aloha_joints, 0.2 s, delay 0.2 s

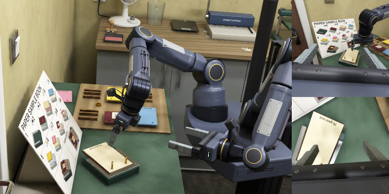R joints -5 66 53 82 -78 91 114, 501 14 103, 18 -26 -95, -65 -75 9, 110. L joints 52 11 0 116 72 84 33, 405 326 270, 69 -72 -7, -72 -68 -9, 110. Torso joints 535. Base. Camera 920 1366 966, -32 -84 -44, -95 31 9
[0.915, 0.188, -0.009, 2.023, 1.252, 1.469, 0.580, 1.00, -0.090, 1.158, 0.924, 1.438, -1.368, 1.591, 1.993, 1.00, 0.535, 0.000, 0.000, 0.000]

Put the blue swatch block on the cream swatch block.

[0.915, 0.188, -0.009, 2.023, 1.252, 1.469, 0.580, 1.00, 0.213, 1.033, 1.073, 1.786, -1.355, 1.433, 1.555, 1.00, 0.535, 0.000, 0.000, 0.000]
